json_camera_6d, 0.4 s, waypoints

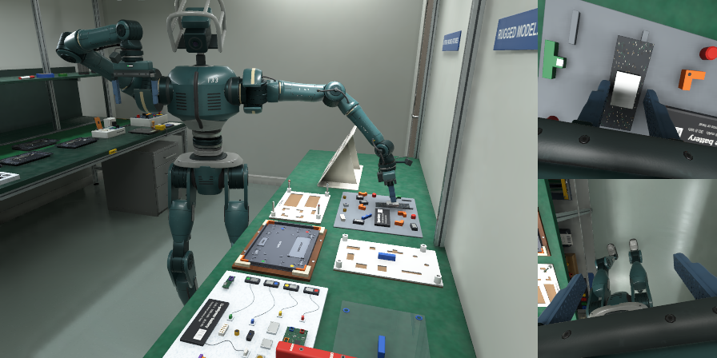R -426 -255 1218, 0 95 32, -100 -1 3, 110. L 512 74 1557, 25 94 25, -25 31 -92, 44. Base. Camera 616, 0 -95 -32
{"right": {"position": [-0.426, -0.255, 1.218], "rotation": [-0.030, 0.321, -0.947, -1.000, -0.014, 0.027], "gripper": 0.110}, "left": {"position": [0.512, 0.074, 1.557], "rotation": [0.935, -0.166, -0.313, -0.251, 0.310, -0.917], "gripper": 0.044}, "base": [0.000, 0.000, 0.000]}

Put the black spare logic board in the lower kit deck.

{"right": {"position": [-0.426, -0.255, 1.218], "rotation": [-0.030, 0.321, -0.947, -1.000, -0.014, 0.027], "gripper": 0.110}, "left": {"position": [0.514, 0.093, 1.565], "rotation": [0.935, -0.166, -0.312, -0.251, 0.310, -0.917], "gripper": 0.044}, "base": [0.000, 0.000, 0.000]}
